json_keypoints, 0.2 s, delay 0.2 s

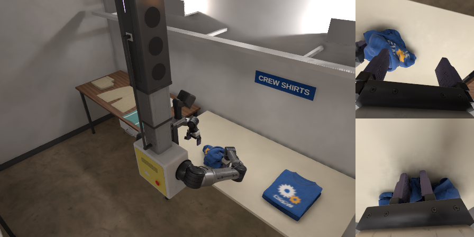R 595 -43 15, 1 17 -99, -100 0 -1, 22. L 468 186 227, 0 0 -100, 0 100 0, 94. Base. Camera -673 -965 1529, 54 63 -55, 73 -68 -7
{"right": {"points": [594.0, -63.5, 133.4, 616.1, -43.5, 15.3, 573.7, -43.5, 14.9]}, "left": {"points": [467.6, 186.4, 347.3, 467.8, 243.3, 227.3, 467.8, 129.3, 227.3]}, "base": [0.0, 0.0, 0.000]}

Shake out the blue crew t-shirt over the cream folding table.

{"right": {"points": [589.0, -64.0, 125.2, 599.2, -43.1, 7.0, 579.0, -43.1, 7.0]}, "left": {"points": [466.0, 186.8, 347.1, 466.0, 243.8, 227.1, 466.0, 129.8, 227.1]}, "base": [0.1, 0.0, 0.000]}
